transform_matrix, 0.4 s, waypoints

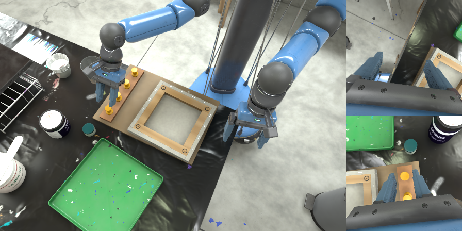R 458 -550 94, 48 -16 -87, -31 -95 0, 39. L 580 -104 161, 32 -7 -95, -9 -100 4, 94. Camera 867 -315 836, -45 0 -89, -9 99 4
right matrix: 0.824 -0.308 0.475 0.458 -0.265 -0.951 -0.158 -0.550 0.501 0.004 -0.866 0.094; gripper: 0.039
left matrix: 0.944 -0.087 0.317 0.580 -0.070 -0.995 -0.066 -0.104 0.321 0.040 -0.946 0.161; gripper: 0.094

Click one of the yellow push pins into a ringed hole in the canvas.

right matrix: 0.818 -0.309 0.486 0.466 -0.266 -0.951 -0.157 -0.550 0.511 -0.001 -0.860 0.048
left matrix: 0.944 -0.087 0.317 0.580 -0.069 -0.995 -0.066 -0.104 0.322 0.041 -0.946 0.161
